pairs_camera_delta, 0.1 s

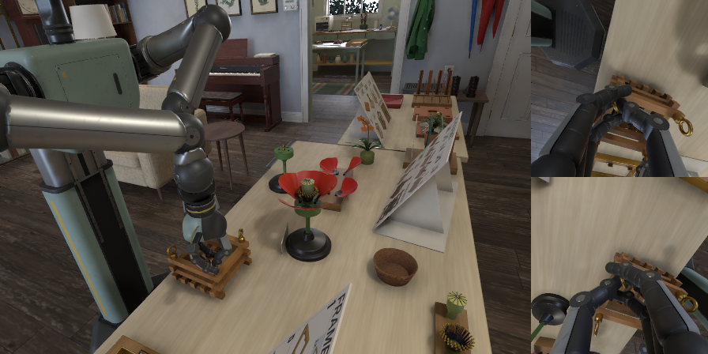R -120 196 703, 8 88 48, -100 6 5, 0, tips 0 -3 143, 23 -9 141, 0 11 148, -23 -7 141. L -168 119 853, 6 88 48, 98 4 -21, 0, tips 0 2 143, 23 7 141, 0 -11 148, -23 5 141. Base. Camera 607, -7 -88 -48

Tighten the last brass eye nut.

R: position x=-1 y=+1 z=-1 rotation rx=+2.0 ry=+22.4 rz=+11.7 thumb thumb_x=+0 thumb_y=+16 thumb_z=-10 index index_x=+0 index_y=+0 index_z=+0 middle middle_x=+0 middle_y=-22 middle_z=-10 ring ring_x=+0 ring_y=+1 ring_z=+0 | L: position x=-2 y=+2 z=-3 rotation rx=+2.0 ry=+22.4 rz=+11.9 thumb thumb_x=+0 thumb_y=-18 thumb_z=-12 index index_x=+0 index_y=+0 index_z=+0 middle middle_x=+0 middle_y=+18 middle_z=-7 ring ring_x=+0 ring_y=+0 ring_z=+0 | base forward=+0 left=+0 turn_left=+0.0
